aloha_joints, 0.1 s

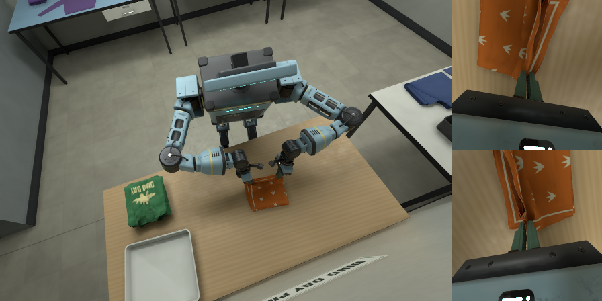R joints 116 22 -101 114 -109 67 4, 442 -4 68, 19 22 -96, 98 1 19, 5. L joints 107 50 -94 127 -113 71 -8, 433 156 65, 21 -20 -96, -98 -5 -20, 4. Torso joints 394. Base. Camera 834 -109 1131, -49 0 -87, 13 99 -7
[1.875, 0.879, -1.644, 2.223, -1.964, 1.235, -0.142, 0.04, 2.016, 0.392, -1.771, 1.986, -1.907, 1.177, 0.068, 0.05, 0.394, 0.000, 0.000, 0.000]

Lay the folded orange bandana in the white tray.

[1.893, 0.873, -1.630, 2.211, -1.965, 1.245, -0.152, 0.00, 2.033, 0.391, -1.761, 1.974, -1.913, 1.185, 0.062, 0.06, 0.394, 0.000, 0.000, 0.000]
